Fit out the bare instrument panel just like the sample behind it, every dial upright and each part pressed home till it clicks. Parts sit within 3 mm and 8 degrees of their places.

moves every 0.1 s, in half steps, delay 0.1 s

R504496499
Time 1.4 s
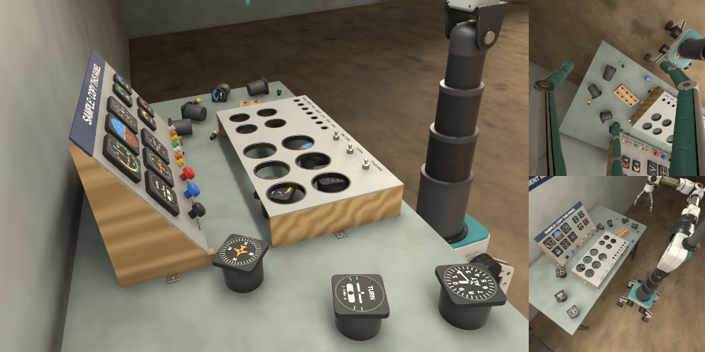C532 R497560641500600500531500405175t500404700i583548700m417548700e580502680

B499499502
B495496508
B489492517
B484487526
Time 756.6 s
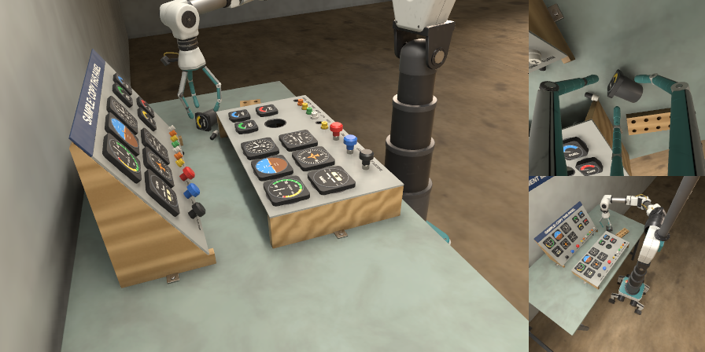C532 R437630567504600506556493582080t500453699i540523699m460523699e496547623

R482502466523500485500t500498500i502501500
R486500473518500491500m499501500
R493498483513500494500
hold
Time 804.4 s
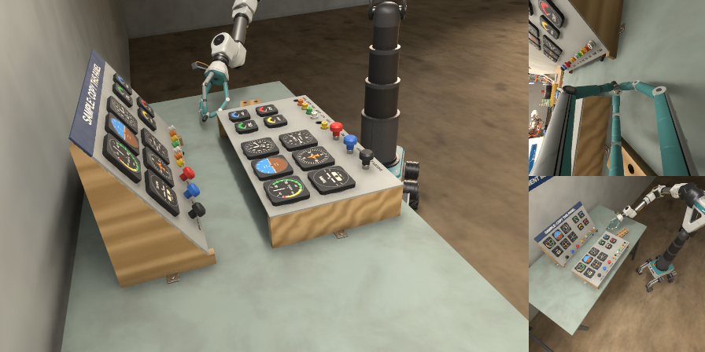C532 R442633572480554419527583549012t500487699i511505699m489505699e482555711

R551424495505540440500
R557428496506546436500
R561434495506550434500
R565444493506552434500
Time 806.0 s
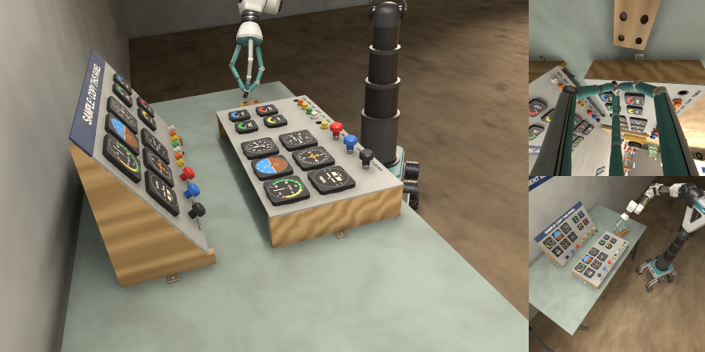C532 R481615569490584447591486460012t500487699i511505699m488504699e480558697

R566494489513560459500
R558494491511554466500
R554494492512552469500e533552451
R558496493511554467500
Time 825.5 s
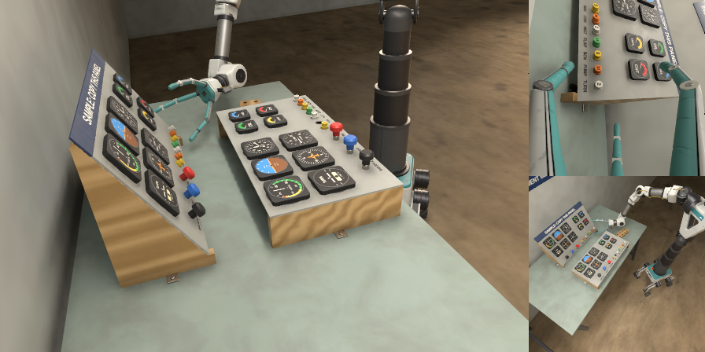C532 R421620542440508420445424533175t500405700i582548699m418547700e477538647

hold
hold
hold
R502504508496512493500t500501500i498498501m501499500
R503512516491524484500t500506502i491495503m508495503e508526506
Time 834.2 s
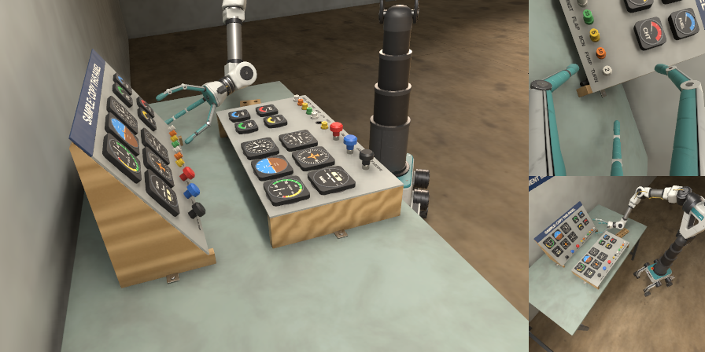C532 R417630547422524442439447559157t500414700i573542700m427542701e479543647

R502516501497510497500t500501498i500500498m500500498
R502516499497510497500t500501499i501500498m499501498
R498516501495510497500t500505500i497498500m503498500
R496516499495512497500t500506500m504498500
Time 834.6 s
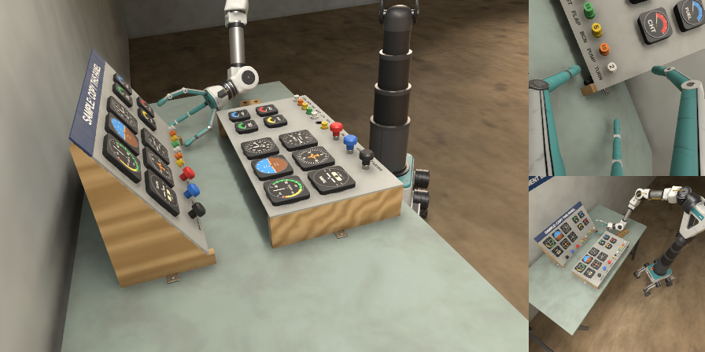C532 R417633547420525446442449563147t500419699i568539699m431540700e481546645

R491514497496514499500t500502501i496498501
R486508494496516499500t500508501i488493501m511493501
R481504493498516499500t500501500i500500499m501499500
R479500494498514501500t500506500i495497501m506496501
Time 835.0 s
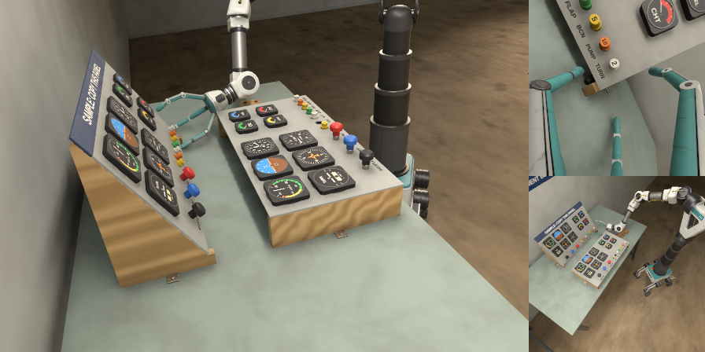C532 R415636547416524451446451568127t500427700i559534700m439535700e483549641

R479498492500512500500t500497499i506503499m495503499
R477496492500510500500
R477496492502510499500i505503499
R479496492502508499500
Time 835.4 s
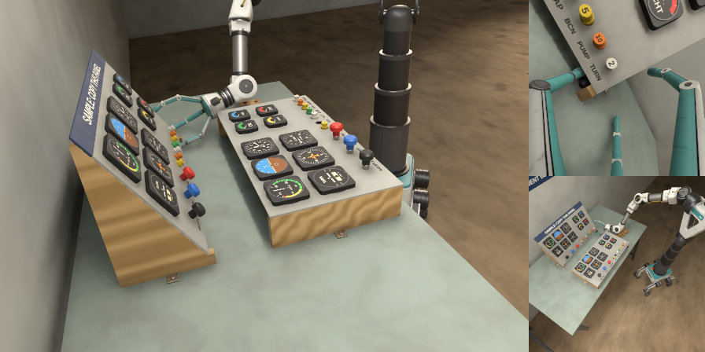C532 R410636546413525457451451572136t500425699i564537699m436537700e485551637

R479494492502508499500
R479494492500508500500
R482494497500508500500
R488496503500506500500
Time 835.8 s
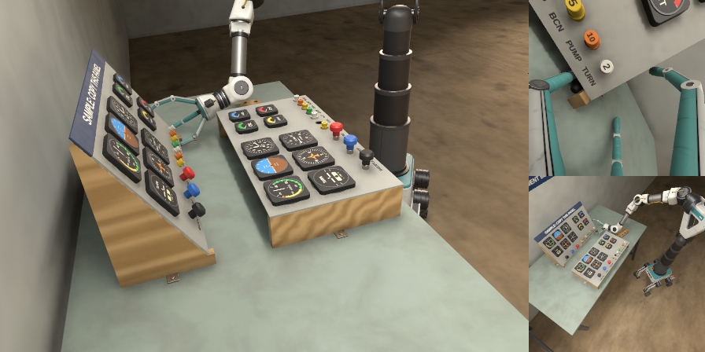C532 R406636544411525461454451574137t500425699i565538699m435537699e487553634

R495496510500506500500
R500498513
R503496512498504501500
R510496512
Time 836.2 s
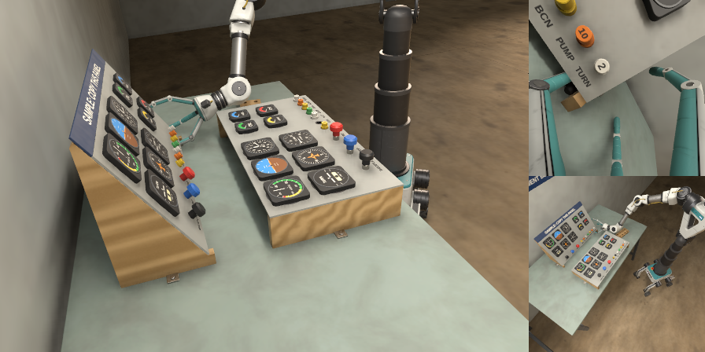C532 R405636546410525464456451575138t500424699i565538699m435537699e487553634

R514496511498498501500
R516498512
R518498511500494500500t500502501
R518498511t500503501
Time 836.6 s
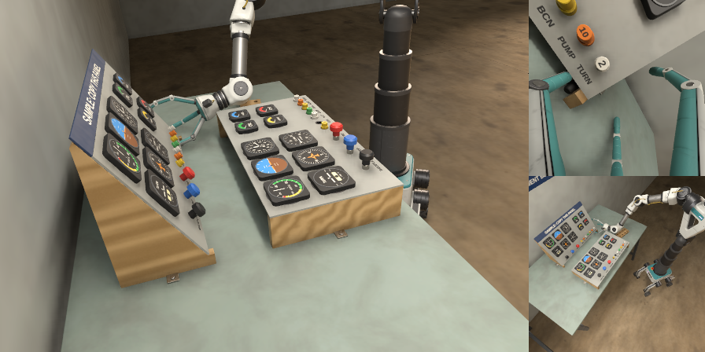C532 R407636547410525463456452576139t500423699i565538699m435537699e486553636

R519498509501494502500
R519496509502494501500t500504501
R520496511502494501500
R520496511502494501500t500505500
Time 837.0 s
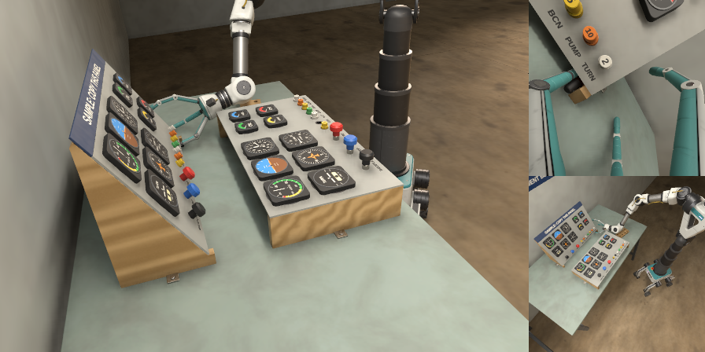C532 R409636547411524461454452575139t500423700i565538699m435537699e485552637

R518496511502492501500t500505500
R518496511
R516496512503494503500t500505501
R519496513505494503500t500506501
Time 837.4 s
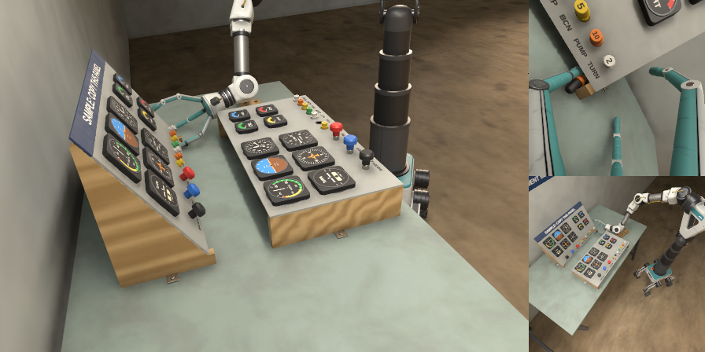C532 R412636548412524459452452573139t500423699i565538699m435537699e484551639

R519496513504494501500
R517496514504492501500t500507501
R517496516504490501500
R516496518504488501500t500508501
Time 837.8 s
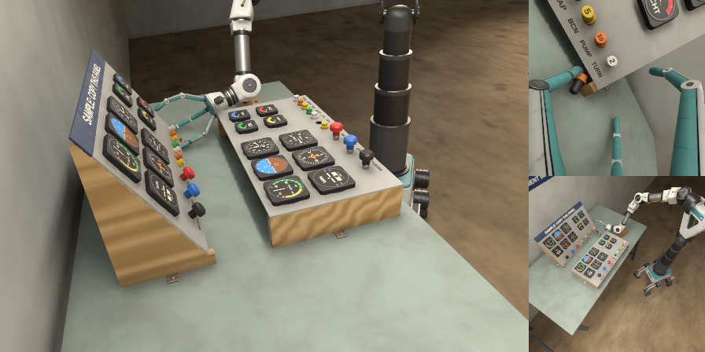C532 R415636548413524456450451572139t500422699i565538699m435537699e483550641

R511492516504486501500t500509501
R508488512504484499500t500510501
R502482506506484498500t500510501
R499476498506484498500t500510501
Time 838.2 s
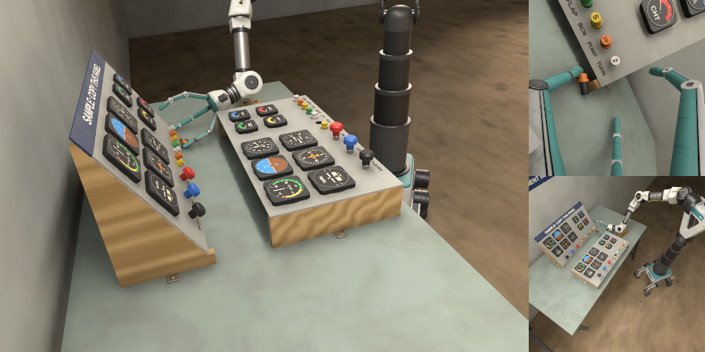C532 R418635549417526450445450567139t500423699i565538699m435537699e481547645

R498474494506484498500t500509502e486468515
R502474491505484496500
R500480494t500503501
Rt500496499
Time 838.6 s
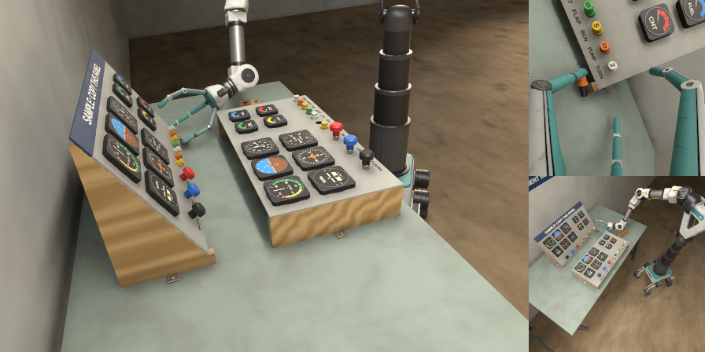C532 R417632548422528444438450561132t500432701i565538699m435537699e479542647

Rt500493499
Rt500494499
hold
R502494501
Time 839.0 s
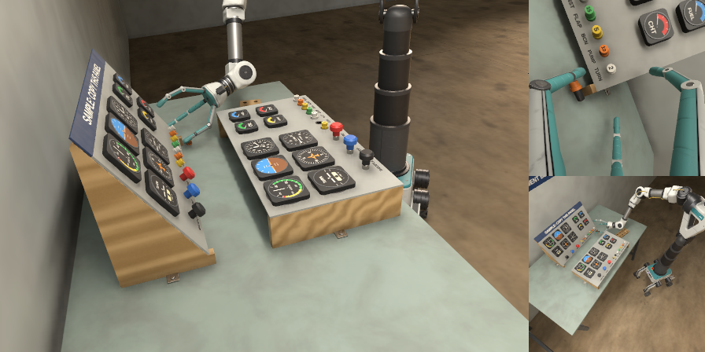C532 R417632547423529443437450559137t500425700i565538699m435537699e479542647

hold
hold
hold
R507472508
R511448516
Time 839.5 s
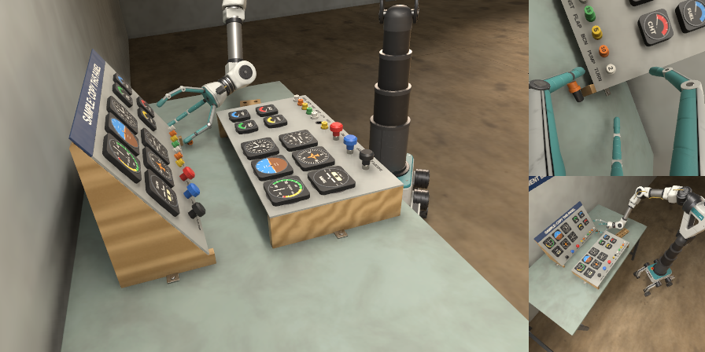C532 R418631547423529443437450559137t500425699i565538699m435537699e478541648

R516420525
R519406528t500503500i497499500m503498500
R519408528t500509500i492496500m508496500
R517418524t500512500i489494500m511494500
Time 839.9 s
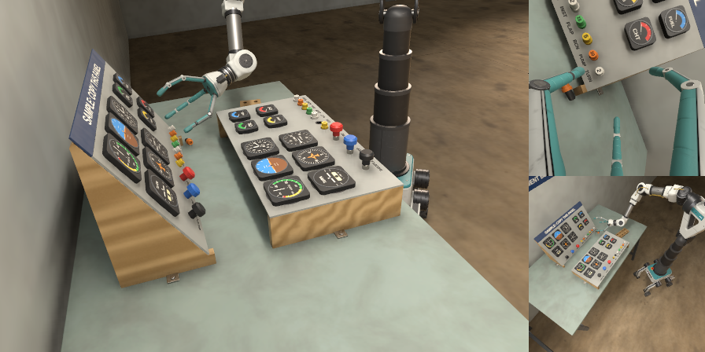C532 R419620551423529443437450559133t500427699i563537699m437536699e475533657

R513446517t500512500i489493500m511494500
Rt500512500i489493500m511494500
R505486503t500512500i489494500m511494500
Rt500512500i489494500m511494500
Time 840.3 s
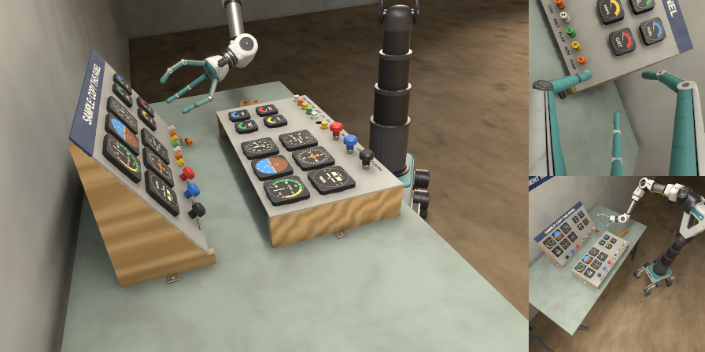C532 R421612553423529443437450559099t500444699i548528699m452528699e474530662

Rt500512500i489494500m510494500
R502496501t500512500i490494500m510494500
Rt500512500i490494500m510494500
Rt500512500i490494500m510494500
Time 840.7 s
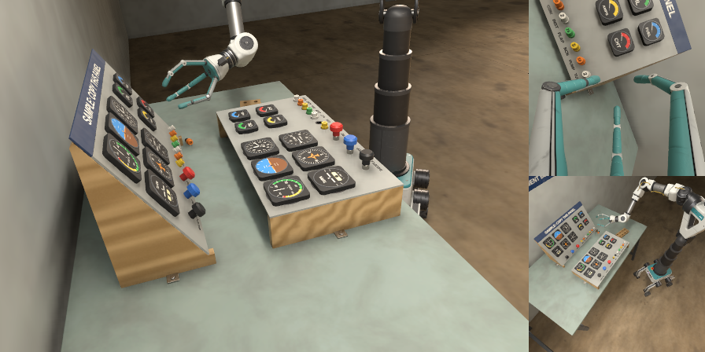C532 R421611553423529443437450559067t500461700i535520699m465520699e474530662

R501498502t500512500i490494500m510494500
Rt500512500i490494500m510494500
Rt500505500i491494500m510494500
Rt500505500i496498500m504498500
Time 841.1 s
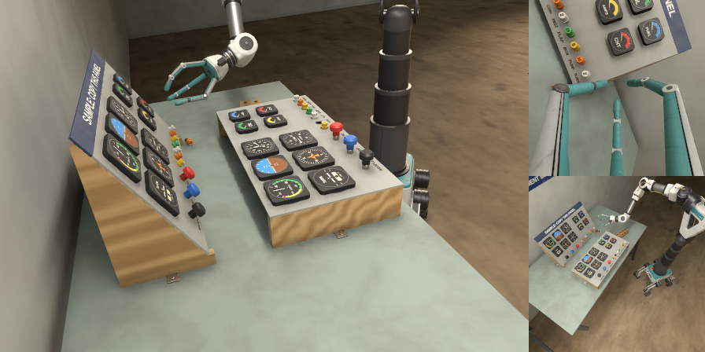C532 R421611553423529443437450559036t500477700i522513699m478513699e474530662

Rt500501500
Rt500507498i493496498m506496498
Rt500501500i498499500m502499500
Rt500504499i495497499m505497499 B501501500
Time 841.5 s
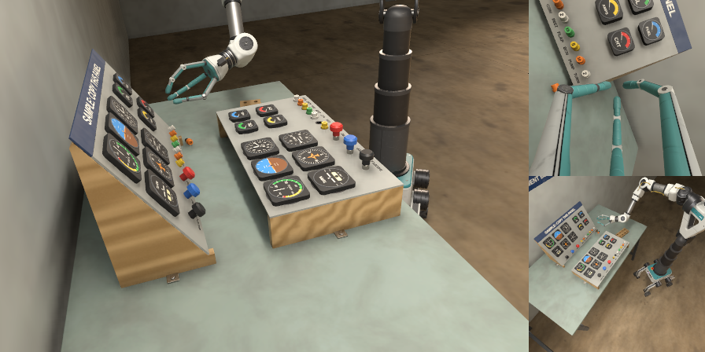C532 R421612553423529443437450559022t500482699i515509698m485509698e474530662

Rt500498501i502501501m498501501 B505504500
R504496499 B510508500
B516512500
B521515500
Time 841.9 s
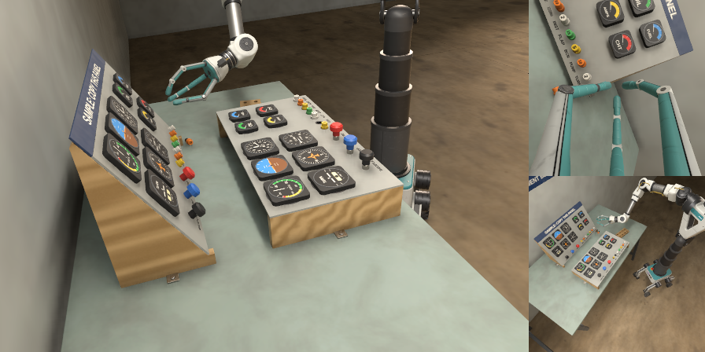C532 R422612549423529443437450559026t500480699i516510699m483510699e475530657

B527519500
B532523500
B536526500
B540529500
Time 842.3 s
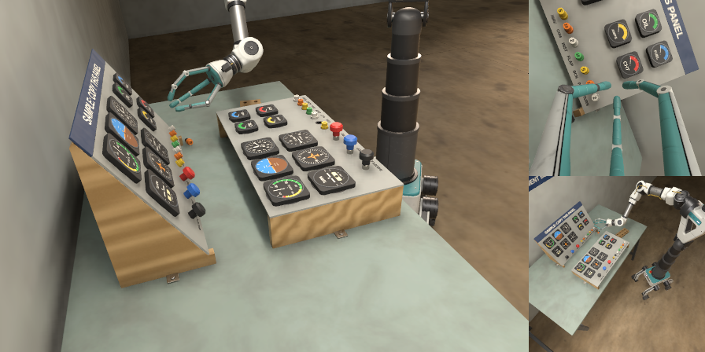C532 R427612533423529443437450559026t500480699i516510699m483510699e480530642

B544531501
B548534501
B552536500
B555539500
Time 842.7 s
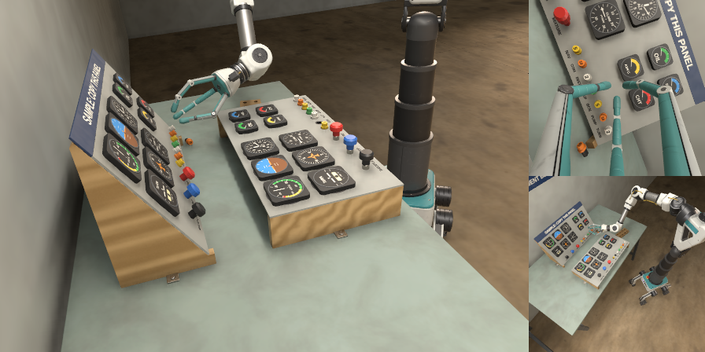C532 R434611509423529443437450559026t500480699i516510699m483510699e487530618

B556540500
B558542501
B559542501
B560543500
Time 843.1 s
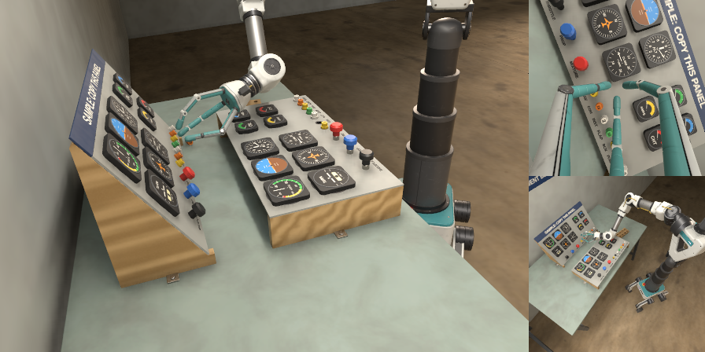C532 R443611480423529443437450559026t500480699i516510699m483510699e496530589

B561543500
B561543500
B560543501
B558542501
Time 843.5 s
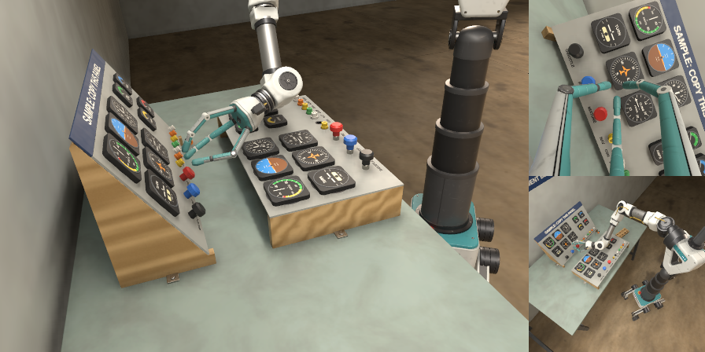C532 R452612449423529443437449559026t500480699i516510699m483510699e505530558

B557541500
B554539500
B552537500
B549534501
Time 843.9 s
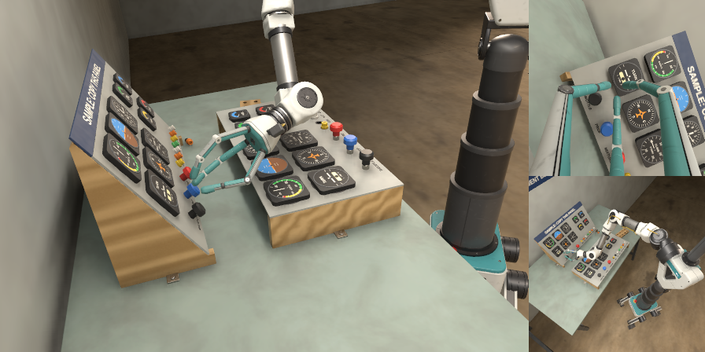C532 R461611421423529443437449559026t500480699i516510699m483510699e514530531

B545532500
B541529500
B537527500
B533523501
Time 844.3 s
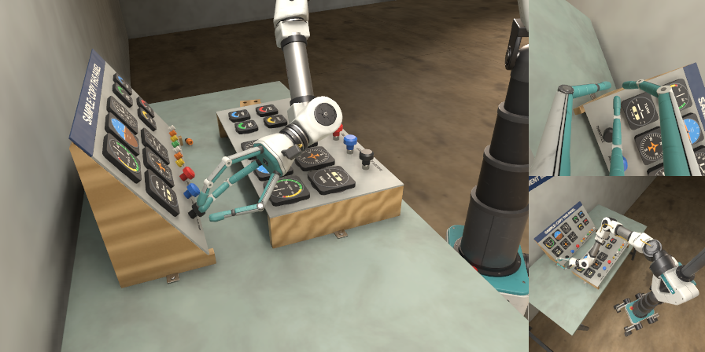C532 R467611400423529443437450559026t500480699i516510699m483510699e520530509

B527520500
B522516500
B517512500
B512508500
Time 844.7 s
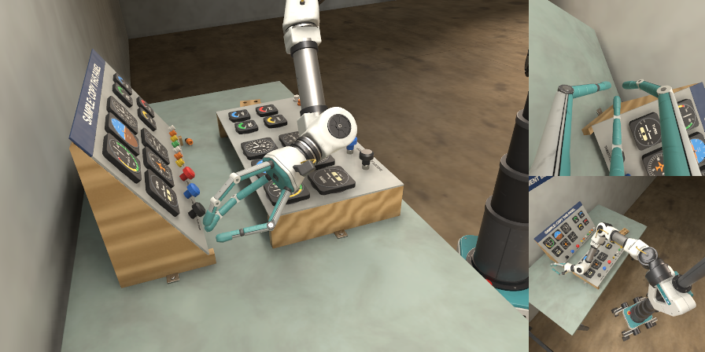C532 R471611388423529443437449559026t500480699i516510699m483510699e524530497

B506504500
hold
hold
hold
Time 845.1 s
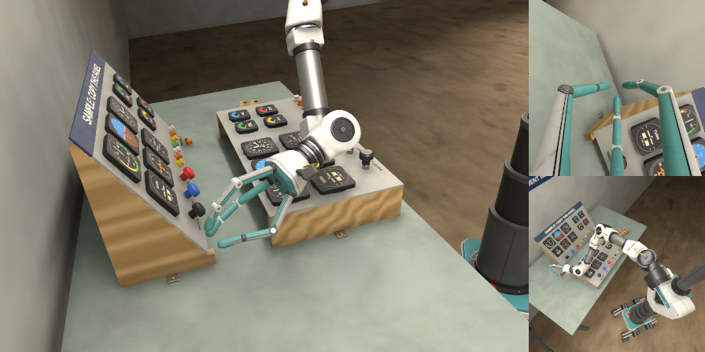C532 R471612387423529443437450559026t500480699i516510699m483510699e524530496

hold
hold
hold
hold
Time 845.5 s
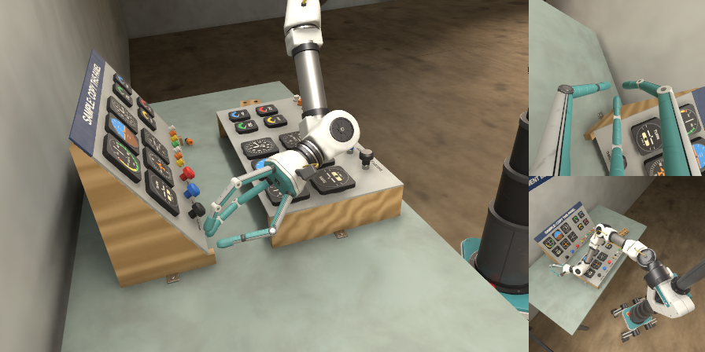C532 R471612387423529443437450559026t500480699i516510699m483510699e524530496

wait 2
R504486501e503504510
R502468501e506498521
R503450503e508488529
R503438503e508478529
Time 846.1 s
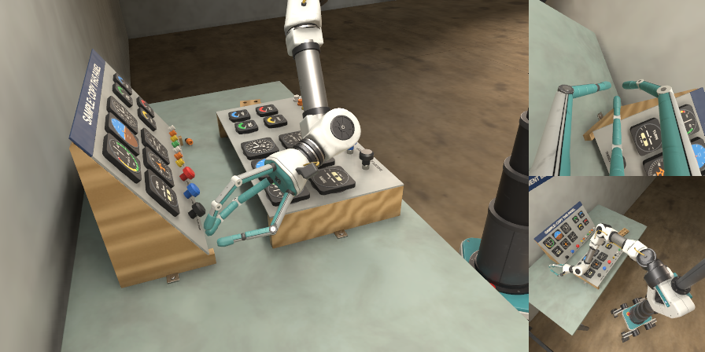C532 R472609386423529443437450559026t500480699i516510699m483510699e525529498

R502436501e509476524
R502446501e510480520
R502464501e509494518
R502482501e508504512
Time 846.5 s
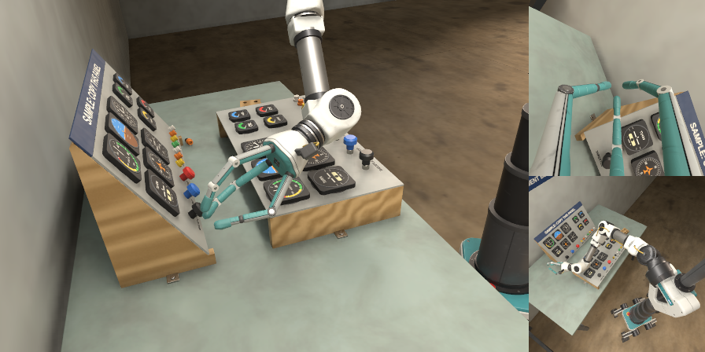C532 R472600386423529443437450559026t500480699i516510699m483510699e526526502

hold
hold
hold
hold
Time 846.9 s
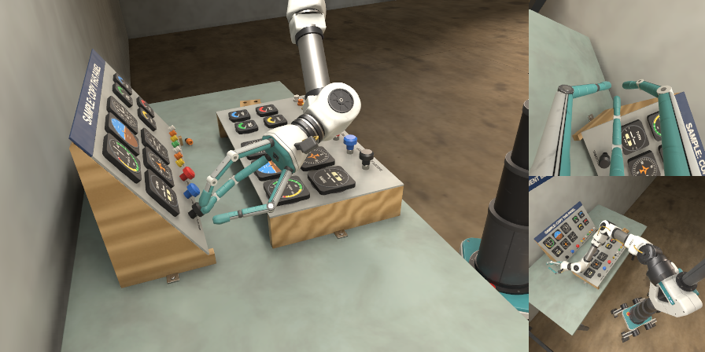C532 R472599386423529443437450559026t500480699i516510699m483510699e527526503

R497468526496504495500
R491440553491510490500
R483410584485518484500
R481396606479526479500
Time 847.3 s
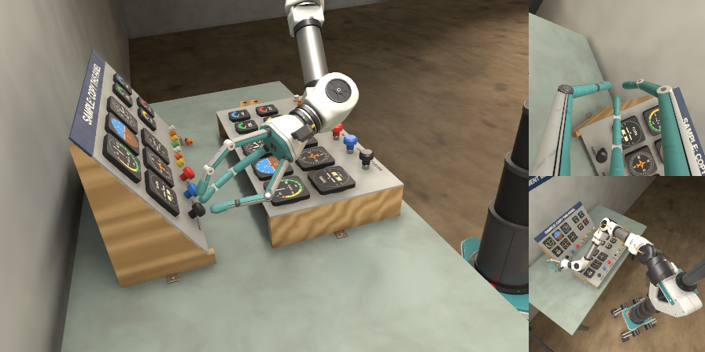C532 R470592393422531445437455563026t500480699i517510699m483510699e526520509

R475398622474534474500
R472410633466540470500
R471430642459548468500
R470448646455554467500
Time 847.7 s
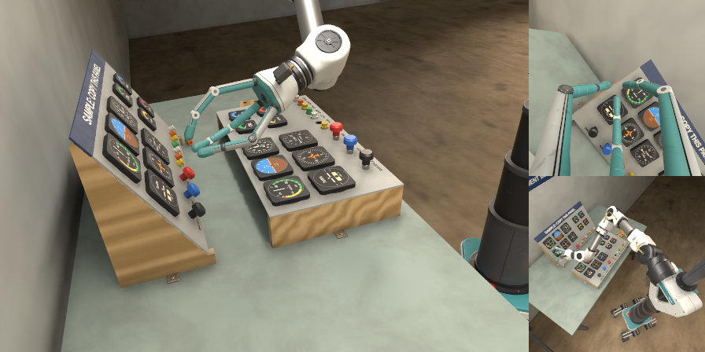C532 R465578414417535456447477581026t500480699i517510699m483510699e526504523

R468466647453560468500
R468480645452562466500
R467490643451562469500
R467492643452564470500e523446551
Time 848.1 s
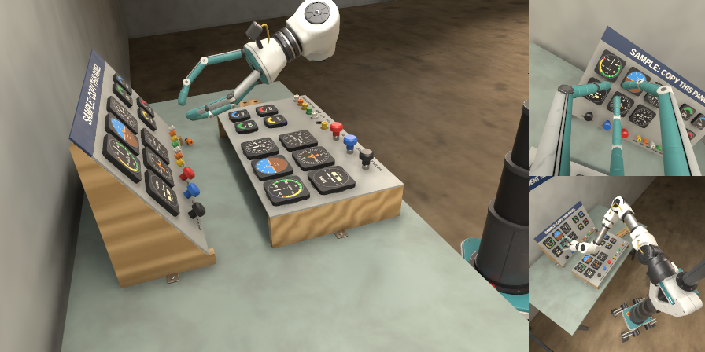C532 R458575439413542474475509597026t500480699i517510699m483510699e529492532

R467494643450564473500e526456547
R467492643450566477500e527460548
R468494645451568481500e528464544
R468492645450570487500e524470539
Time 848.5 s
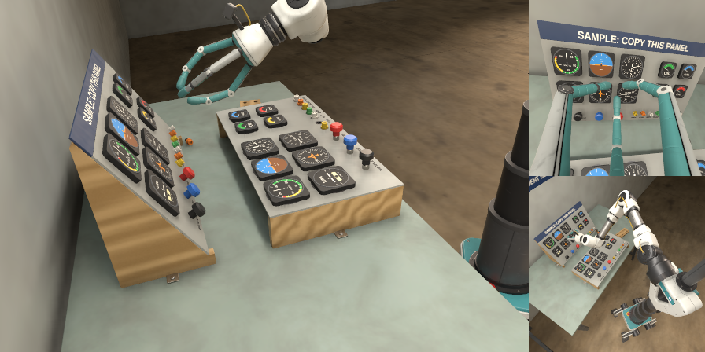C532 R452574463414550493513537592026t500480699i517510699m483510699e533484540

R467496643452570491500e523478535
R465494642453572495500
R464500640453572497500
R466506639454574499500
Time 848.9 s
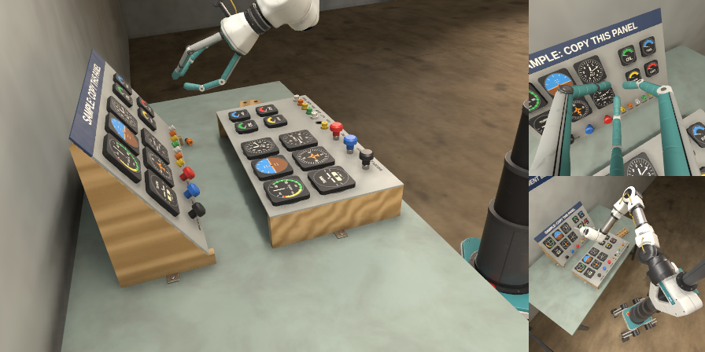C532 R446575488417555512548558566026t500480699i517510699m483510699e537480546

R466520633455574503500
R468540626457574504500e497524503
R469568615459572508500
R472596604462572511500
